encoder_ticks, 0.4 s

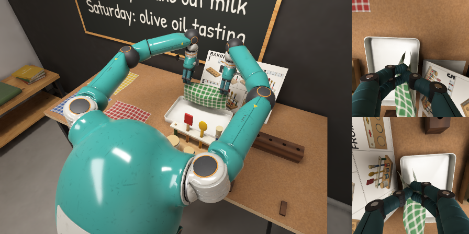R joints 115 38 -72 55 95 -98 -140, 627 -100 183, -1 0 -100, -100 -4 1, 0, tips 0 -5 141, 12 8 145, -12 8 145. L joints 116 39 -73 57 -84 98 46, 620 98 184, -1 0 -100, 100 3 -1, 0, tips 0 -6 141, 12 -15 144, -12 -15 145. Torso joints 420. Base. Camera -202 -295 828, 61 35 -71, 50 -87 0
3359,2481,1229,2672,3124,932,458,0,0,-5,141,12,8,145,-12,8,145,3364,2491,1215,2700,1092,3158,2571,0,0,-6,141,12,-15,144,-12,-15,145,420,0,0,2048

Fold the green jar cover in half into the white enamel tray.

3343,2489,1230,2699,3118,944,471,0,0,14,130,12,-9,136,-12,-9,136,3350,2496,1213,2723,1087,3144,2585,0,0,-24,128,12,1,138,-12,4,137,420,0,0,2048
